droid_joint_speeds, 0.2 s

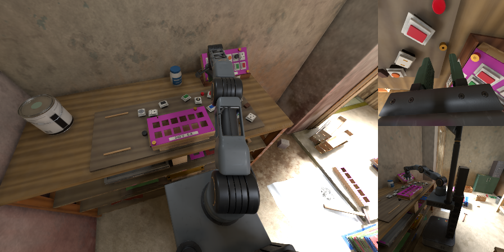R joints 18 65 38 -6 72 -125, 673 -216 96, 5 -12 -99, 95 32 1, 32. Torso joints 510. Base. Camera 9 145 677, 55 -17 -82, -30 -96 0

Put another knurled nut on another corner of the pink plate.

[0.06, 0.25, -0.12, 0.08, -0.24, -0.93, 0.66, 0.000, 0.000, 0.000, 0.00]
